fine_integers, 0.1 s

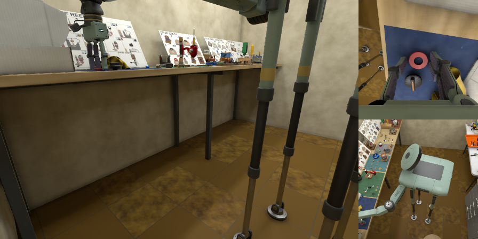R 566 559 801, 0 0 -100, 95 31 0, 55. Base. Camera -223 732 802, 78 -55 -30, -58 -81 -2
56590,55903,80099,18380,25448,25,5467,0,0,0

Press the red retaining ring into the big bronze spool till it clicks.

56590,55898,80103,18360,25460,36,3572,-1,-3,0
